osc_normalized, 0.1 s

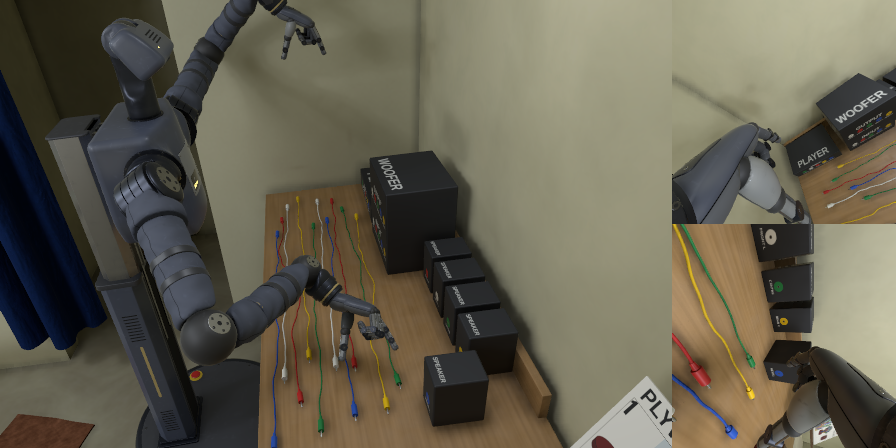R 469 -389 99, 3 -71 -71, 100 1 3, 72, tips 15 -12 123, 15 105 124, 6 43 75, -10 40 66, -21 39 60. L 454 351 573, 0 0 -100, -100 0 0, 72, tips 15 12 123, 15 -105 124, 6 -44 75, -10 -40 66, -21 -39 60. Base. Camera 335 -1157 915, 10 84 -53, 98 -16 -7

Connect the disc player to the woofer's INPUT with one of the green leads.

[0.016, 0.000, -0.013, 0.000, 0.000, 0.000, -0.36, 0.001, 0.036, 0.006, 0.000, -0.051, 0.005, 0.000, 0.000, 0.000, 0.000, 0.000, 0.000, 0.000, 0.000, 0.000, 0.010, 0.003, -0.069, 0.049, 0.000, 0.000, -0.36, 0.001, -0.036, 0.006, 0.000, 0.051, 0.005, 0.000, 0.000, 0.000, 0.000, 0.000, 0.000, 0.000, 0.000, 0.000, 0.000, 0.000, 0.000]
